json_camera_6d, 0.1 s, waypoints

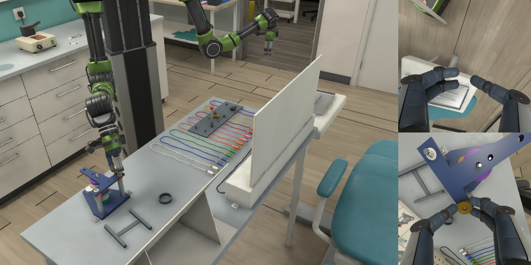R -285 131 1215, 3 83 56, -49 -48 73, 20, tips 0 -21 144, 12 16 145, -12 16 146. L 394 -445 1963, 3 84 55, 34 -52 78, 17, tips 0 18 130, 12 -17 131, -12 -16 130. Base. Camera 909, -3 -83 -55
{"right": {"position": [-0.285, 0.131, 1.215], "rotation": [-0.872, 0.294, -0.392, -0.489, -0.476, 0.731], "gripper": 0.020, "thumb": [0.000, -0.021, 0.144], "index": [0.012, 0.016, 0.145], "middle": [-0.012, 0.016, 0.146]}, "left": {"position": [0.394, -0.445, 1.963], "rotation": [-0.939, -0.164, 0.302, 0.342, -0.524, 0.780], "gripper": 0.017, "thumb": [0.000, 0.018, 0.130], "index": [0.012, -0.017, 0.131], "middle": [-0.012, -0.016, 0.130]}, "base": [0.000, 0.000, 0.000]}

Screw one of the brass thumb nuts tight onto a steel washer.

{"right": {"position": [-0.286, 0.130, 1.214], "rotation": [-0.399, 0.518, -0.757, -0.917, -0.204, 0.343], "gripper": 0.023, "thumb": [0.000, -0.023, 0.144], "index": [0.012, 0.018, 0.145], "middle": [-0.012, 0.018, 0.146]}, "left": {"position": [0.395, -0.444, 1.964], "rotation": [-0.939, -0.164, 0.301, 0.342, -0.524, 0.780], "gripper": 0.017, "thumb": [0.000, 0.017, 0.130], "index": [0.012, -0.018, 0.131], "middle": [-0.012, -0.016, 0.130]}, "base": [0.000, 0.000, 0.000]}
